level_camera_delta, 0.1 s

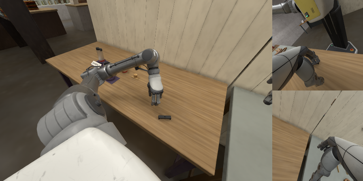R 405 212 218, 0 100 0, 80 0 60, 104, tips 9 -10 133, 25 112 135, 7 113 135, -11 113 131. L 92 455 390, -1 100 1, -25 -1 97, 52, tips 13 -17 134, 26 -85 136, 7 -85 135, -11 -44 72. Base. Camera 545, 0 70 71, 100 0 0

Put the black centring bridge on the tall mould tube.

R500500500500500500500 L531510468499517499499t500500500i500500500m500500500r500500500 B500500500
